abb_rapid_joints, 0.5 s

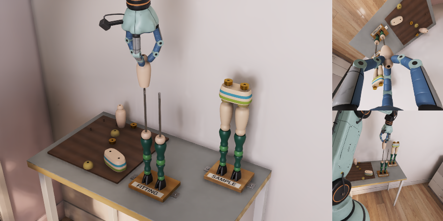R joints 38 22 74 12 75 -68, 462 -304 1166, 12 6 -99, 87 47 14, 17, tips 0 -16 146, 15 9 146, -15 8 146. Torso joints 291. Camera -302 -1070 1620, 65 58 -50, 66 -75 -1
MoveAbsJ [37.6,22.3,74.4,11.9,74.7,-68.3], vmax, fine, tool0;
g_MoveTo 17.3;
Set_thumb [0.0,-15.5,146.4];
Set_index [15.3,8.7,145.8];
Set_middle [-14.8,8.0,146.1];
Set_torso [290.7];

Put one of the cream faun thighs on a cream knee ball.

MoveAbsJ [37.3,23.5,76.9,11.5,71.6,-68.5], vmax, fine, tool0;
g_MoveTo 2.5;
Set_thumb [0.0,-4.9,141.4];
Set_index [3.1,1.4,138.9];
Set_middle [-2.3,0.8,139.2];
